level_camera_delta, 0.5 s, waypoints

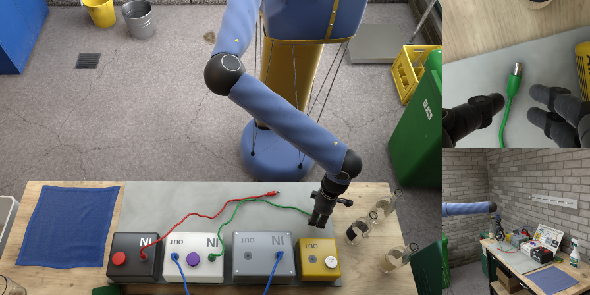R 328 1216 468, -1 100 -2, -33 -3 -94, 27, tips 0 -25 176, 15 24 178, -15 24 178. Base. Camera 1283, -2 85 53, 100 2 0

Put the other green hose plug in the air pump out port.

R509510501501497506501t500500500i500500500m500500500 B500500500
